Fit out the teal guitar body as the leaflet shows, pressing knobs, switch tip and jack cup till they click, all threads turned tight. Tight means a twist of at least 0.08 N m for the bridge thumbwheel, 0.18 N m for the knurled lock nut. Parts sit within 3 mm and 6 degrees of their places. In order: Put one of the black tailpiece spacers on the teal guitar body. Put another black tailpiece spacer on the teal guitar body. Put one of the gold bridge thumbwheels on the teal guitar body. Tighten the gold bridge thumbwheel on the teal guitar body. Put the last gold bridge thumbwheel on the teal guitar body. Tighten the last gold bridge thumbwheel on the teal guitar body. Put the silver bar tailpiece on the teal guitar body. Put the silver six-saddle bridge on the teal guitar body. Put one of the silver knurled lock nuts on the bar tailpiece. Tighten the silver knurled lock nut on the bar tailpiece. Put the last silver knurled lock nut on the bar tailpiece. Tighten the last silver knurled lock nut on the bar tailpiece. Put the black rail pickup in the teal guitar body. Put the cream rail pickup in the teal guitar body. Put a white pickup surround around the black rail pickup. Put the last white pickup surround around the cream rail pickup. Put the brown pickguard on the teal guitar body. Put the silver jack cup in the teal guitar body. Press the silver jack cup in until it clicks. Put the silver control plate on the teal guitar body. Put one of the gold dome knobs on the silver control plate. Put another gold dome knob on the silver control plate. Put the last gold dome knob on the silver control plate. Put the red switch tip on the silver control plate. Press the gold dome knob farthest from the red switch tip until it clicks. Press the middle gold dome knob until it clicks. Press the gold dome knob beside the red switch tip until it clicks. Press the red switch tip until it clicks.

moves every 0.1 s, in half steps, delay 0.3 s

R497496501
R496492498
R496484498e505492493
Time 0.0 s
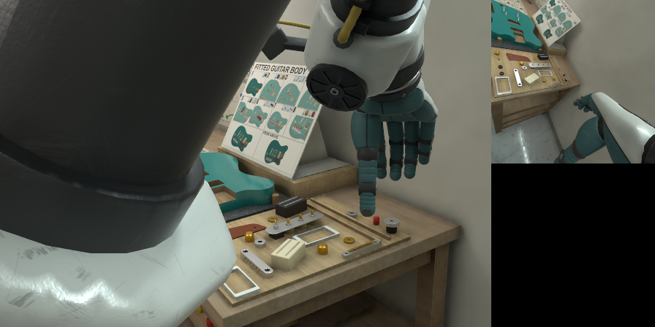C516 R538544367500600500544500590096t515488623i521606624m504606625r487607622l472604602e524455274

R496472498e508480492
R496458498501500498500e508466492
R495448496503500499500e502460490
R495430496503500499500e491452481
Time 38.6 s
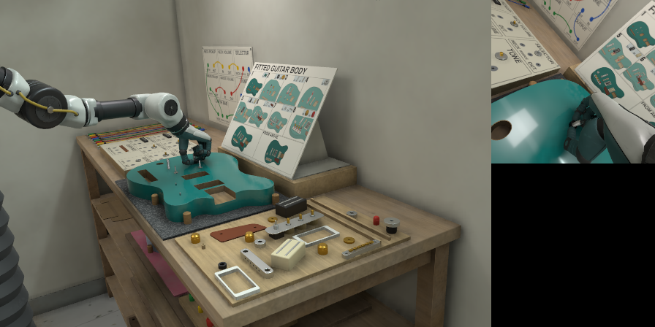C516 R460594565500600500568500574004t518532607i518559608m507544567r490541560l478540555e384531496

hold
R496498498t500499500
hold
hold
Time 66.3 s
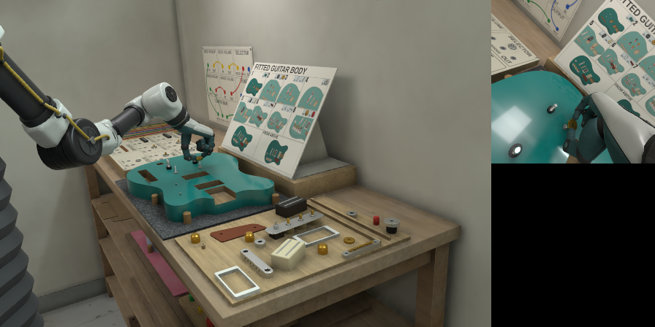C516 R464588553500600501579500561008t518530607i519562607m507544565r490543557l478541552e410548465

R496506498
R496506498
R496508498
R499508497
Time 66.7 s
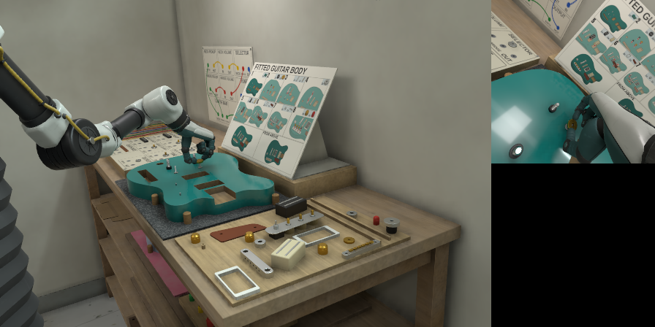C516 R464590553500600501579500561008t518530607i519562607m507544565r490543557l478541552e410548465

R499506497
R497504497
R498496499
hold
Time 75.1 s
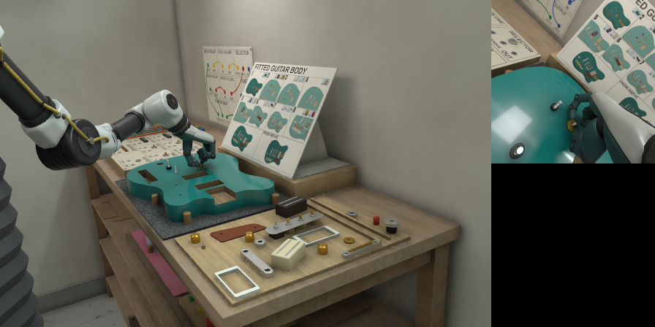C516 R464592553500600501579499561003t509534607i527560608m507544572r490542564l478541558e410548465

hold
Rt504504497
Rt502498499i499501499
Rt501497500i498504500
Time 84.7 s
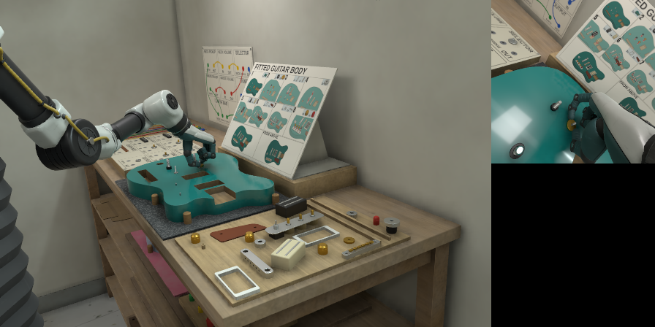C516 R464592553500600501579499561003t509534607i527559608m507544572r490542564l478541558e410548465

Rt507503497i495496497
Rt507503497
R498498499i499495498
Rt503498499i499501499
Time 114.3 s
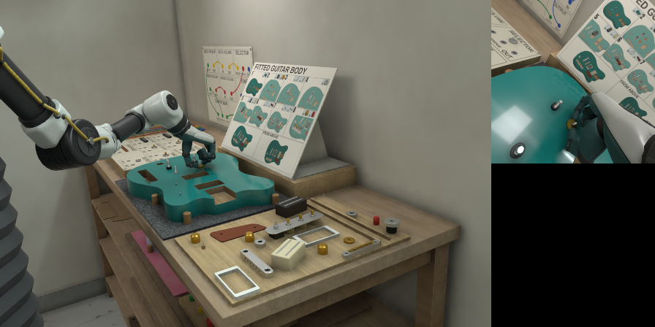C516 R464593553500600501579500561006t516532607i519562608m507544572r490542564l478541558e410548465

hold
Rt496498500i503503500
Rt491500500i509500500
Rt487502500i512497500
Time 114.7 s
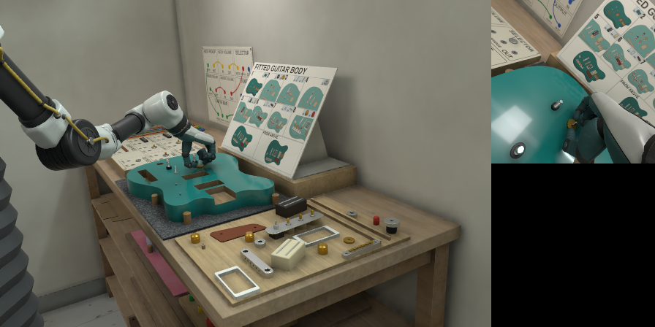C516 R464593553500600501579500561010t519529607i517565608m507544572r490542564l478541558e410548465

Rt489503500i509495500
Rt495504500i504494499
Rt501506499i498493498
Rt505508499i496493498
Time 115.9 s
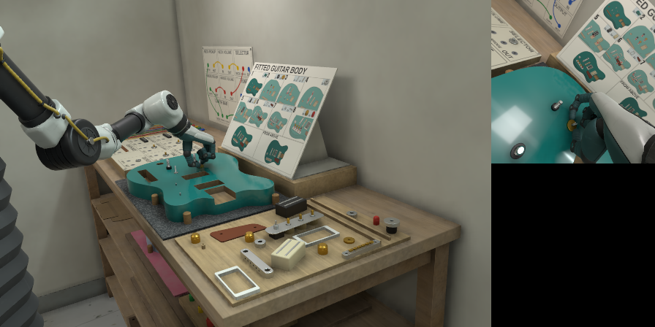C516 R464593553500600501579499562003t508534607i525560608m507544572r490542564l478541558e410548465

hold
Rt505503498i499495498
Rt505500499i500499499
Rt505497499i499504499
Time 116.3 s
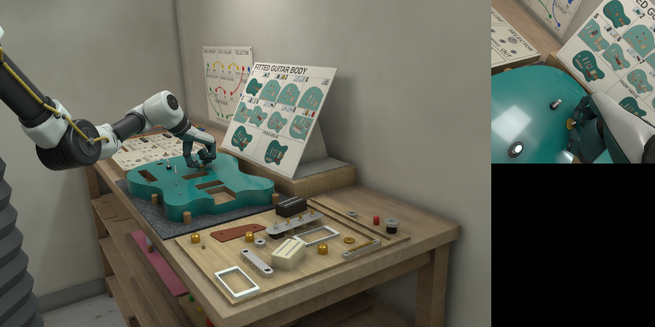C516 R465593552500600500579500561006t514532607i519562608m507544572r490542564l478541558e410548465

Rt504496500i499505500
hold
hold
Rt499499500i501501500
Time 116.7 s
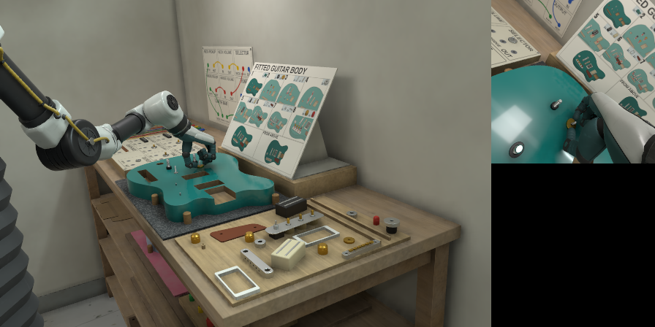C516 R464593553500600501579500561010t519529606i517565607m507544572r490542564l478541558e410548465

hold
Ri499500500
Rt499499500i499500500m500499502r500499501l500499501
Rl501498502
Rr500499501
R498500499r500499501
R498504499497500501500
Rr500500501
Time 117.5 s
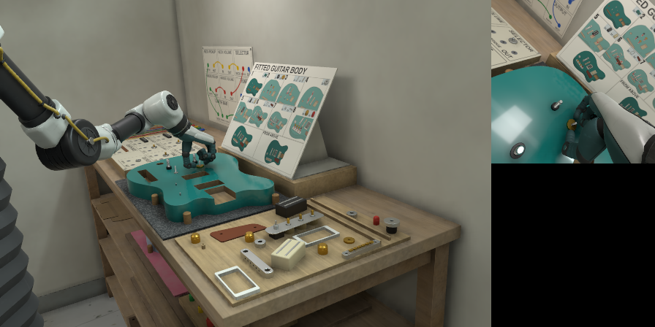C516 R464593553500600501579499561014t518527607i517567608m507543574r490541565l478539559e410548465

hold
hold
Rt500506500i501495500
hold
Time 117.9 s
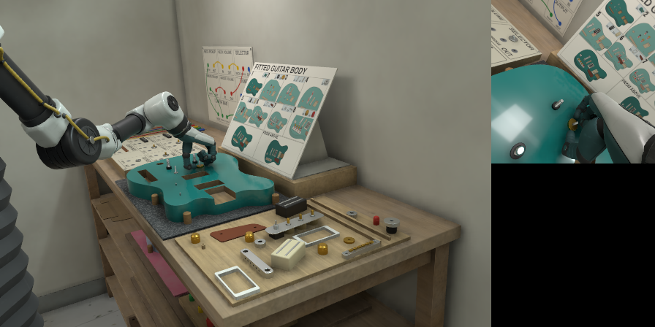C516 R464594553500600499579501561014t518526607i517567608m507543574r490540566l479539560e410548466

R498496499i501495500
Rt500498499i500499499
Rt500503497i501495497m500500499r500500499l500501499
Rt501509495i502490495m500500497r500500497l501500497
Rt501513494i502487494
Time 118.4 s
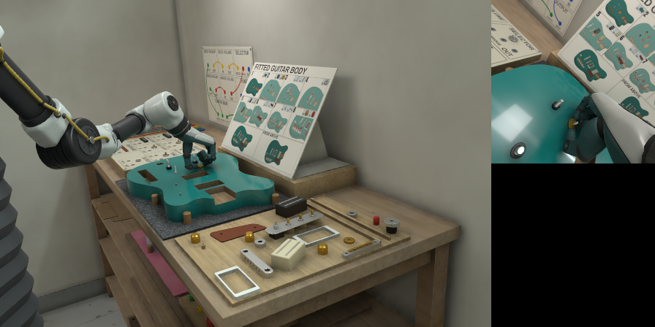C516 R464594553500600499579501561008t518530607i518563608m507543574r490540566l479539560e410548466

Ri502488494m500500497r500500497l501500497
R496496498500506500500t501514494i502486494m500500497r500500497l501500497
R498496499500518500500i503486493m500500497
R498498499500528500500m500500497r500500497l500500498
R497498497501532498500m500500497l500500498
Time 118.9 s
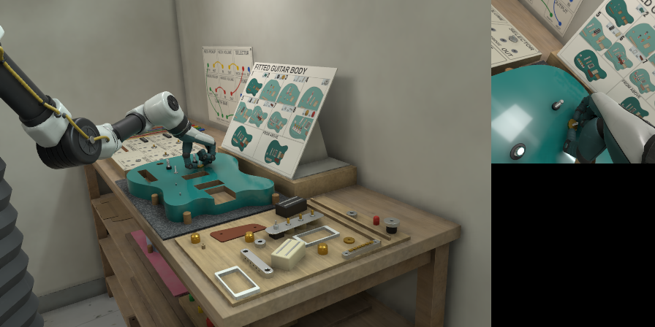C516 R464594553500600499579501561007t517530606i518562608m507543570r490540562l479539556e410548466

R496498498500532500500t503514493m500500497r500501497l500500498
R496498498500532500500
R496498498500532500500m500501498l500501499
R496498498500532500500t505514493m500501498r499501498l500501499
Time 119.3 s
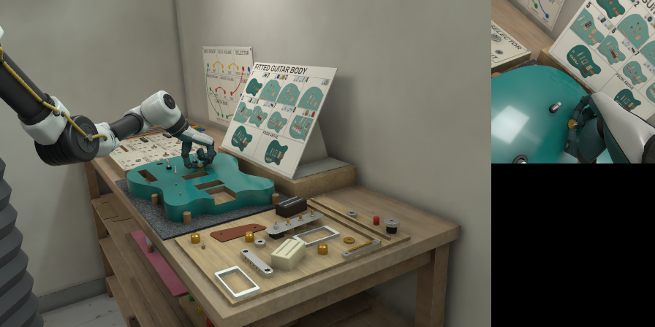C516 R464594553500600500590500544007t516531607i520562608m507543566r490540559l479539554e408546470

R498498499500532500500
R498498499500534500500
R496498498500532500500t506513493m500501499r500502499l500501499
R496498498500532500500
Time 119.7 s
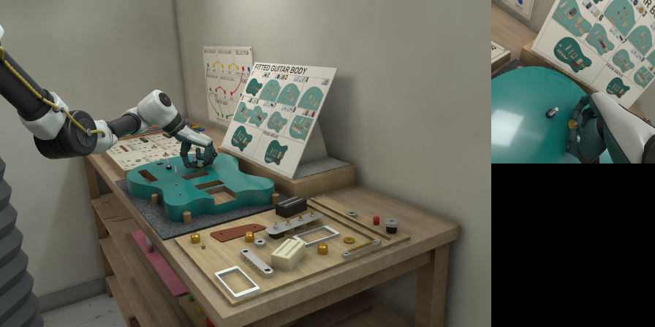C516 R464594553500600500597500526006t514531607i520561608m507544564r490541557l479540552e406544473

R498496499500498500500
Rt509513493l500501500
hold
hold
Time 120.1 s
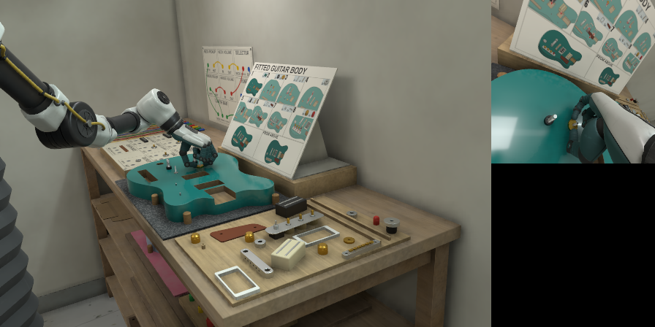C516 R464594553500600500600500502007t512532607i521562608m507545563r490543556l478541551e405541478

hold
Rt508512494i500488493
Rt504505498i500495498
Rt500499500i500501500
Rt500497500i501503500
Rt499495500i500505500
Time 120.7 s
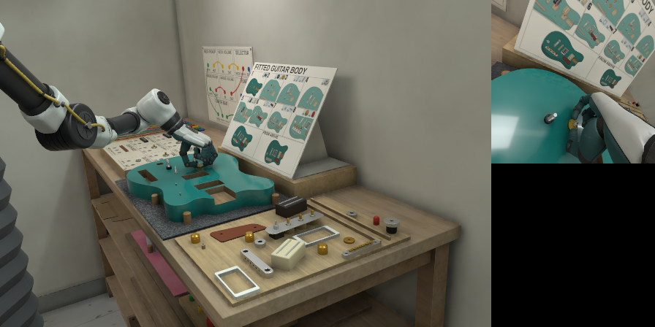C516 R464594553499600500599501510007t514531607i520562608m507545563r490543556l478542551e406542477

Rt499495500i500505500
Rt500498500i499504500m500499502r500499502l500499501
Rt502499500i498502500m500499506r500498503l501498503
Rt503500500m500498507r500498506l501498506
R497484497t503500500i498500500m500499507r500499504l501499504
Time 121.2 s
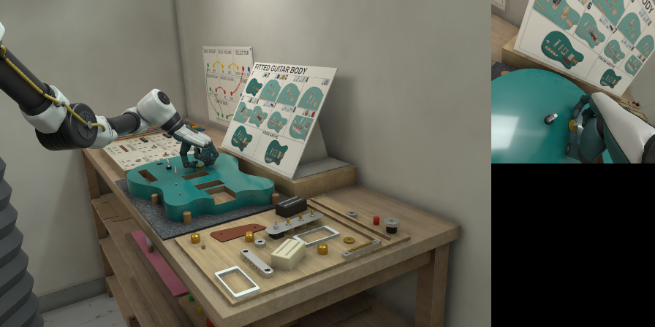C516 R464594553499600500600501510014t513527607i521566608m507545563r490543556l478542551e406541477

R499468497m500500506
R498470499r500500502l500500502
R498484499
Rr500500502
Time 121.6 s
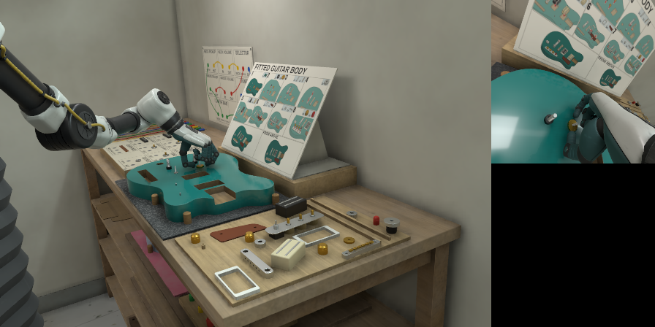C516 R464593553499600500600501509014t516526607i518568608m507543570r490541561l479539556e406542477

Rr500500502l500500502
Rr500500502
Rl501500501 B499499500
Rr500499501 B494495500
Rt501500500r500499501 B487489500
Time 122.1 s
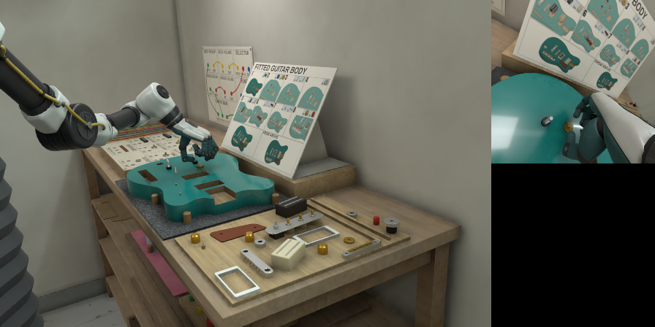C516 R464589553499600500600501509015t517526607i518568608m507544574r490541564l478539559e406542477

B479483500
B473478499
B468474499
B466472499
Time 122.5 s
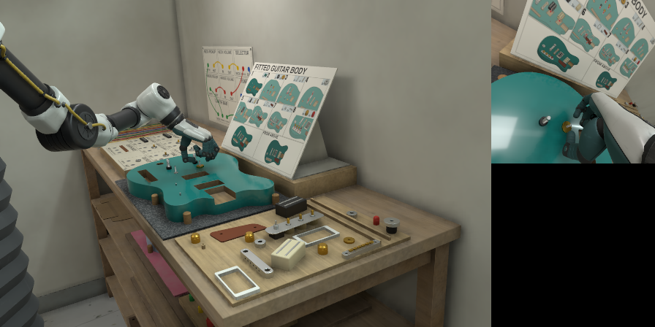C516 R466590550500600500600500510015t517526607i518568608m507544574r490540566l479539559e409542471

B466472500
B468474500
B471476500
B477481499
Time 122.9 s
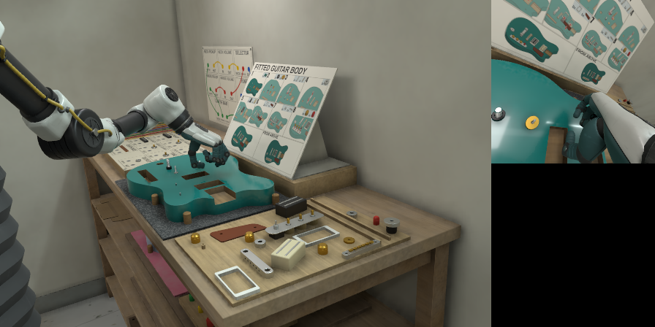C516 R474589534499600500600501509015t517526607i518568608m507544574r490540566l479539559e415542458

B484487499
B491493500
hold
hold
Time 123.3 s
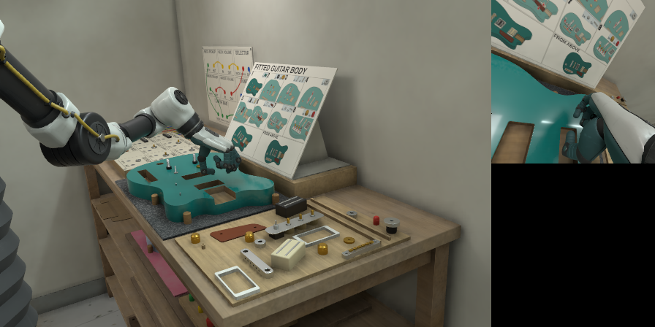C516 R482589520499600501600501509015t517526607i518568608m507544574r490540566l479539559e422542445

hold
hold
hold
hold
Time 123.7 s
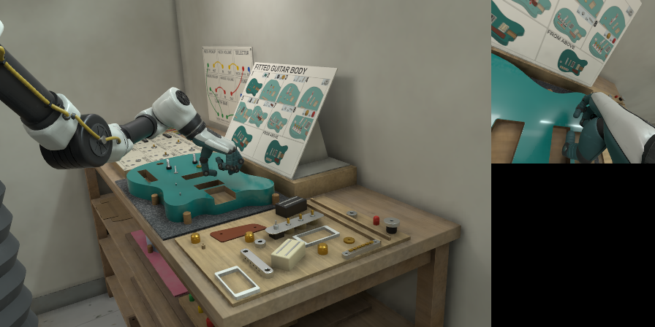C516 R482589518500600500600500509015t517526607i518568608m507544574r490540566l479539559e423542442

hold
hold
R496496500
hold
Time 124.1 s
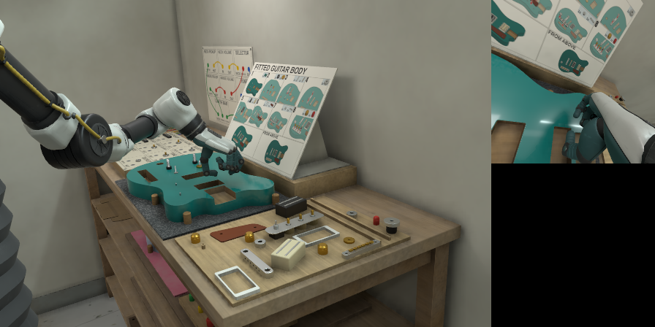C516 R483589518499600500600501509015t517526607i518568608m507544574r490540566l479539559e424542442

R500496496
R512490483500494500500
R525484467500486500500
R545484448500478500500
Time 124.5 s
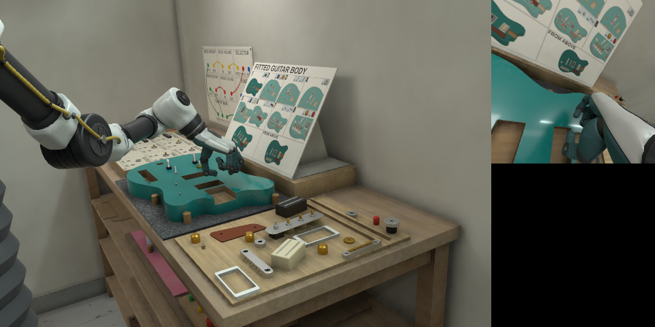C516 R482589518499600500600500509015t517526607i518568608m507544574r490540566l479539559e424542442

R559488430500472500500
R570492421501468498500
R571492418501466498500
R571494418500466500500
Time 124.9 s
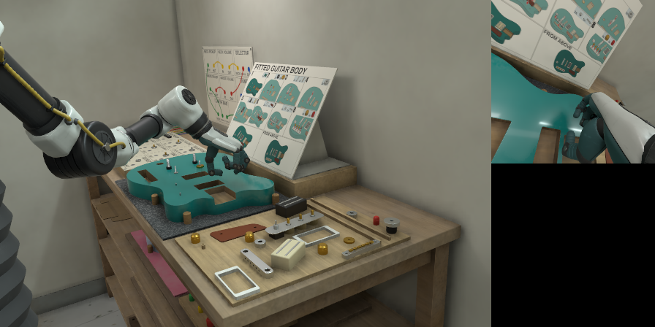C516 R488588512499600500598501518015t517526607i518568608m507544574r490540566l479539559e428545435

R570494420500464500500
R570496420500464500500
R569498419500466500500
R569500419500466500500
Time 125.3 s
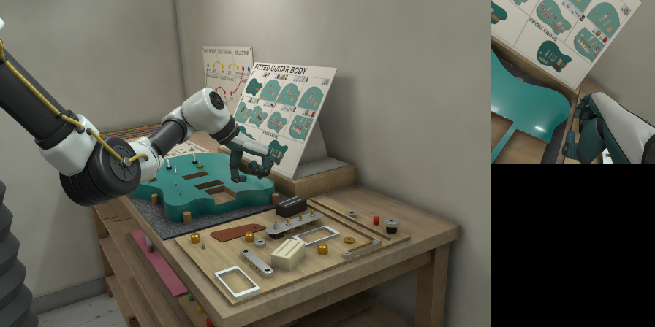C516 R505587494500600500590500544015t517526607i518568608m507544574r490540566l479539559e448548409

R570502420500466500500
R570504420502466501500
R570508420502466501500
R570512420500466500500
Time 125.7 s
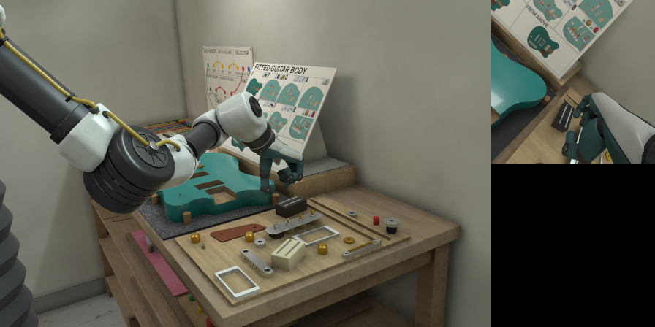C516 R519588479500600500578500563015t517526607i518568608m507544574r490540566l479539559e461540392

R567514422500468500500
R561520431500472500500
R553526438500474500500
R541534451500478500500
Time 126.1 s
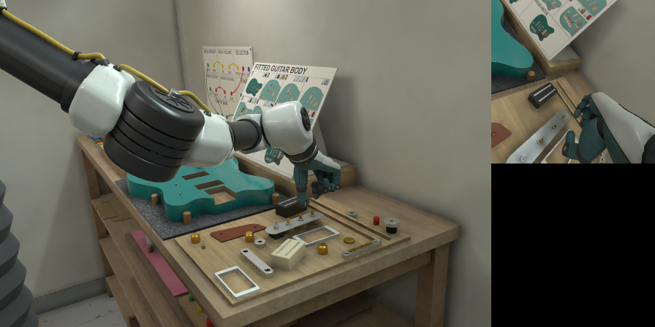C516 R536590460500600500557500582015t517526607i518568608m507544574r490540566l479539559e475521378

R526538466501486498500
R509534484500492500500
hold
R496500500
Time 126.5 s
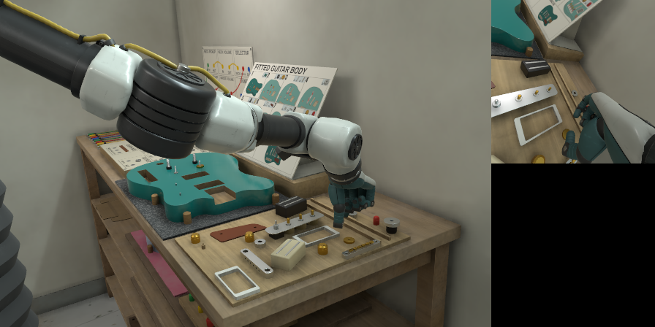C516 R547596449500600500544500590015t517526607i518568608m507544574r490540566l479539559e477519382

hold
hold
hold
hold
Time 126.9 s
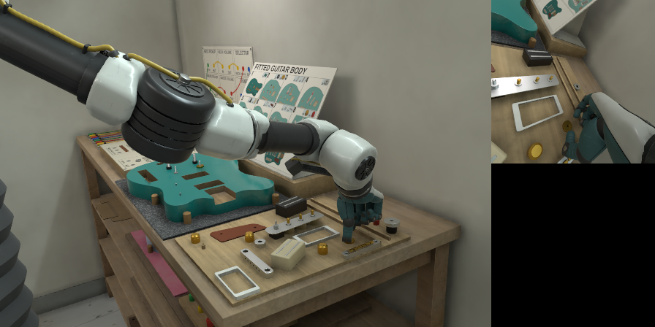C516 R548601447500600500540500592015t517526607i518568608m507544574r490540566l479539559e476522387

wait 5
R494494499
hold
R494494499
hold
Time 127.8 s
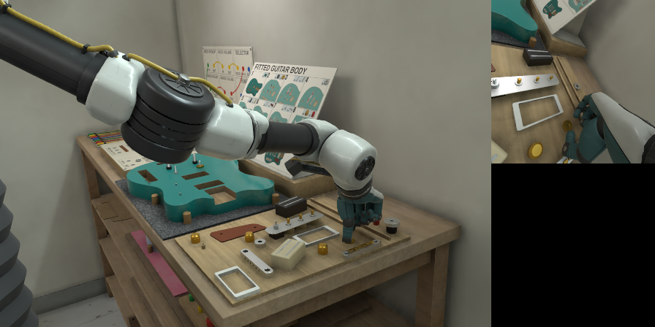C516 R548601447500600500540500591015t517526607i518568608m507544574r490540566l479539559e476522387

hold
hold
R495504502501502498500
R492514503501504498500
R492518503
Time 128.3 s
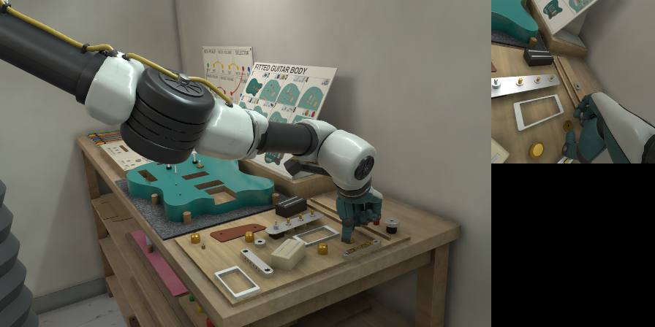C516 R548601447500600500540500592015t517526607i518568608m507544574r490540566l479539559e476522386

R495514502
hold
R494500499
hold
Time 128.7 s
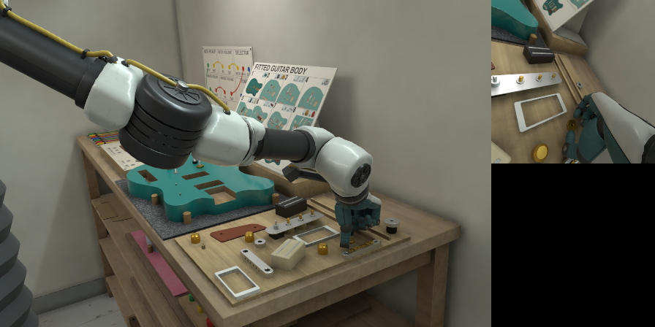C516 R548604448500600501542499591015t517526607i518568608m507544574r490540566l479539559e474524388

Ri499500500
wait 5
Rt500505500i500495500
hold
Ri501495500
Ri500495500
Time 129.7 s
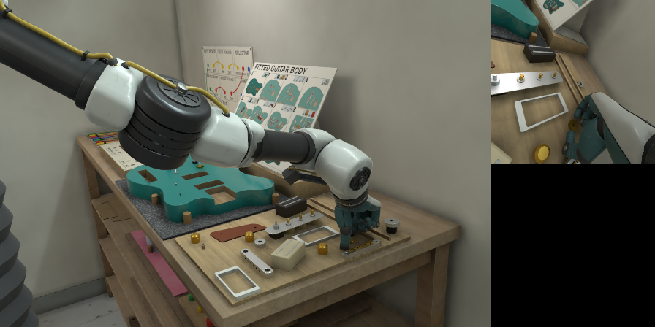C516 R548605448500600501542499591014t517526607i517568608m507544574r490540566l479539559e474525389

Ri500500501
Rt500499499i500499499
Rt500501498i500498498m500500497r500500497l500500497
hold
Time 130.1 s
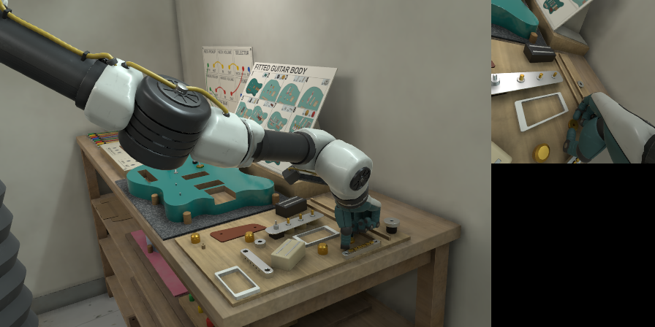C516 R548605448500600501542499591008t517530607i518563608m507544574r490540566l479539559e474525389

R496484500t501503499i501496499m500500497r500500497
R496468500m500500497r500500497l501501498
R484448511m500500497l501501498
R465436530500498500500m500500497r500500497l500501498
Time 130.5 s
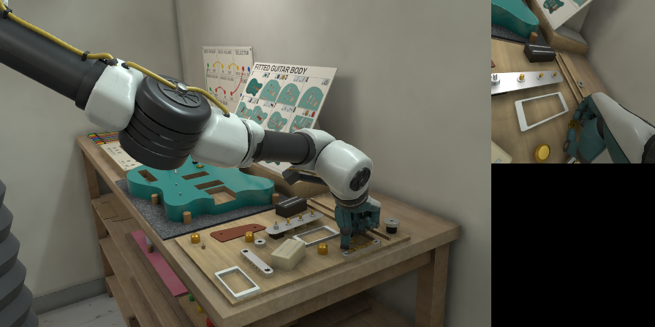C516 R547605448500600500542500591008t517530606i518562607m507544571r490540563l479539557e474524389

R443436551500494500500m500500497r500501497l500500498
R430448565500492500500
R421460575500492500500t499502499m500501498l500501498
R420470576500492500500
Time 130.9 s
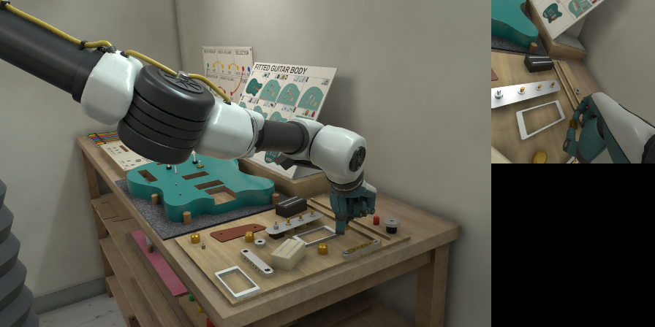C516 R545597451500600500541500591007t518531606i518562608m507544568r490540561l479540555e476520381

R422476577499490502500m500500499r499501499
R420480578499490502500
R420484576502490501500
R419486576502492501500
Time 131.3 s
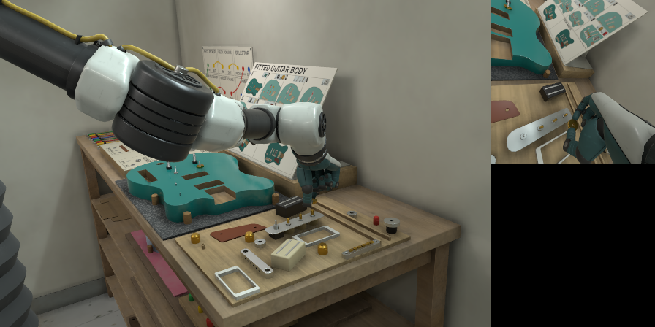C516 R528588467501600500535500594007t518531606i518562608m507545565r490541558l478541552e474522380

R420488578500492500500
R420490576500490500500
R420492578500490500500
R420492576500490500500
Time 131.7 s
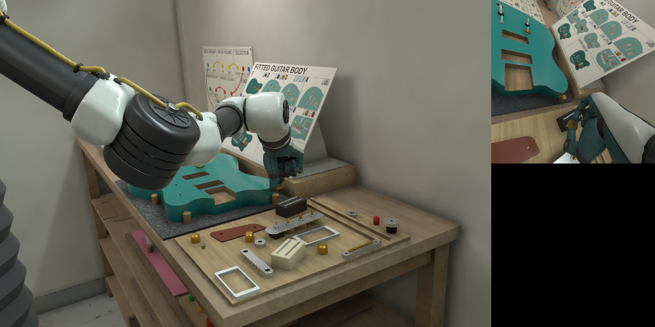C516 R513585481500600500530500595007t518531606i518562608m507544565r490542558l478541552e469531387

R420492576500490500500
R420494578500490500500
R420494576500492500500
R418496577500492500500
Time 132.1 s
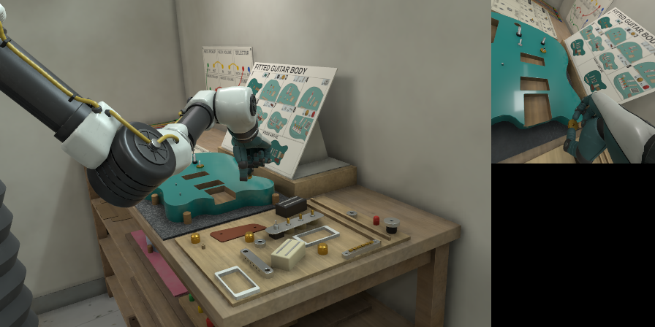C516 R497584497500600500523500597007t518531606i518562608m507544565r490542558l478541552e457542402

R421496575501492498500
R420496576501490498500
R420498576500490500500
R420498576500492500500
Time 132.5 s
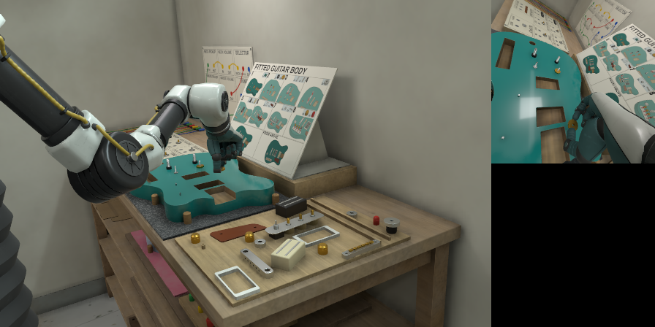C516 R478584515500600500516500599007t518531606i518562608m507544565r490542558l478541552e439548423

R419500576501492498500
R419502574503490499500
R430504565502492501500
R445506550500494500500
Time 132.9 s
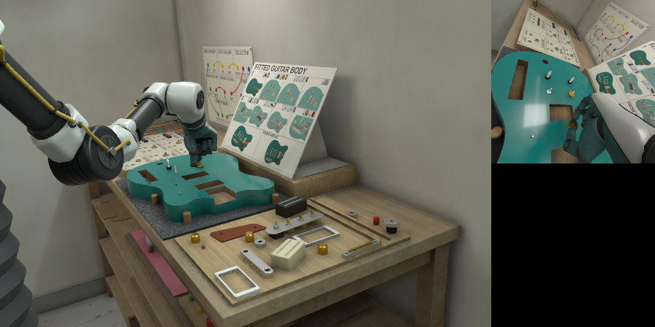C516 R464584529500600500510500599007t518531606i518562608m507544565r490542558l478541552e429545434

R464506532
R484502512
hold
hold
